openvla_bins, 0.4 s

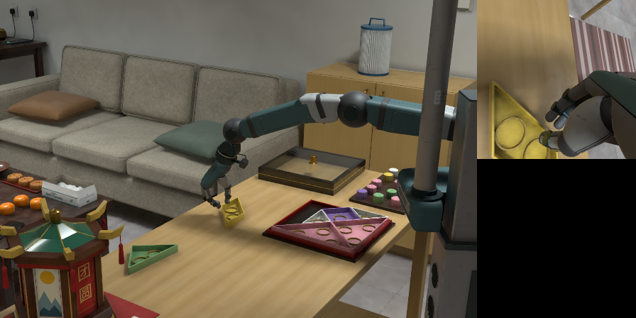R -50 130 2002, 30 80 51, -94 34 3, 14, tips 15 32 124, 21 61 125, 4 61 125. Base. Camera 834, 1 -94 -33

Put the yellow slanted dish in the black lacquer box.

128 143 133 127 128 128 36 128 128 128 128 128 128 128 128 128 128 128 128
